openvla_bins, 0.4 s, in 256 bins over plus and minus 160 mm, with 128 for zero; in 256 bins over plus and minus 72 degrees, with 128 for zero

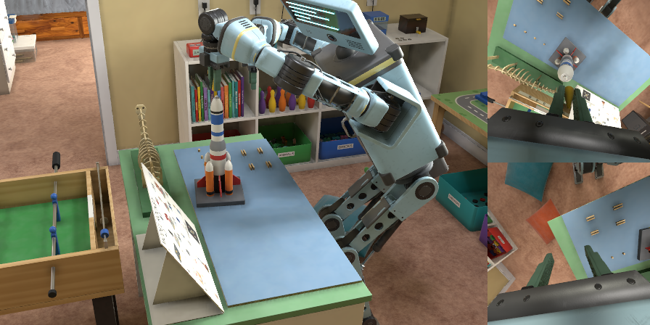R 36 -319 2286, 0 87 49, 10 48 -87, 59. L -93 -247 1827, 0 88 48, 56 40 -72, 17. Base. Camera 1096, 0 -88 -48

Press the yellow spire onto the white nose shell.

128 128 128 128 128 128 138 131 131 142 128 127 127 1 128 128 128
